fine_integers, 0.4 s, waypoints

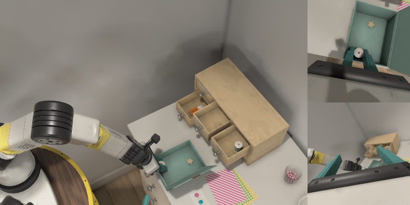R 451 -337 1242, 62 77 -18, 69 -64 -34, 110. L 564 -55 845, 43 0 -90, 0 -100 0, 27. Camera 304 -673 2350, 20 49 -85, 89 -46 -5
45127,-33703,124227,-18928,-5258,-13396,11000,56352,-5464,84482,-30633,37,-6847,2675

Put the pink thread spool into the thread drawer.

45102,-33663,124212,-18931,-5270,-13405,11000,57240,-5932,88482,-30624,32,-6793,1888
